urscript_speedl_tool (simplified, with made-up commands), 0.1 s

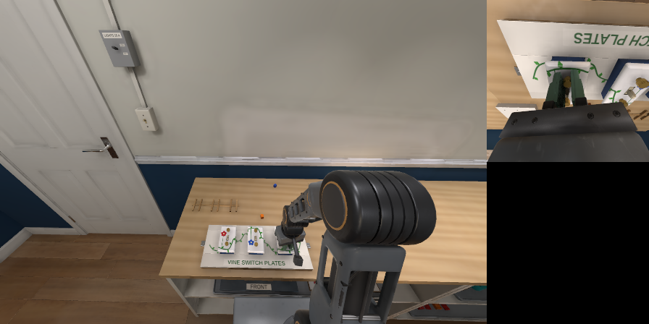R 173 658 324, 0 100 0, -98 0 -20, 14. Base. Camera 731, 0 60 80, 100 0 0

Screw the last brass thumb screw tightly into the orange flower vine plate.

speedl(in_tool([0.000, 0.000, 0.000, 0.00, 0.00, 0.00]), a=5)
rq_move(178)
set_base([0.000, 0.000, 0.00])
